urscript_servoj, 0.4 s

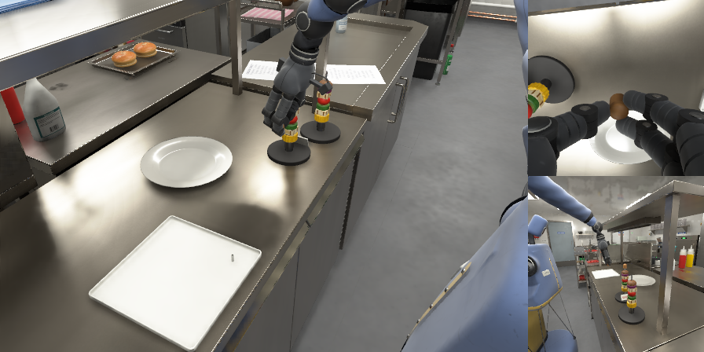R joints 147 29 -118 120 -63 28 79, 654 -73 1082, 25 6 -97, -19 98 1, 8, tips 0 -17 176, 15 17 178, -15 11 177. Torso joints 480. Base. Camera 55 542 1552, 59 -55 -59, -68 -74 1
servoj([2.5581, 0.5044, -2.0520, 2.0940, -1.1061, 0.4944, 1.3853])
rq_move(241)
set_thumb([0.000, -0.017, 0.176])
set_index([0.015, 0.017, 0.178])
set_middle([-0.015, 0.011, 0.177])
set_torso([0.480])
set_base([0.000, 0.000, 0.0000])

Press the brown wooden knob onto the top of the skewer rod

servoj([2.6330, 0.6129, -2.1355, 2.0381, -1.1826, 0.5510, 1.1835])
rq_move(255)
set_thumb([0.000, -0.010, 0.173])
set_index([0.015, 0.009, 0.176])
set_middle([-0.015, 0.008, 0.176])
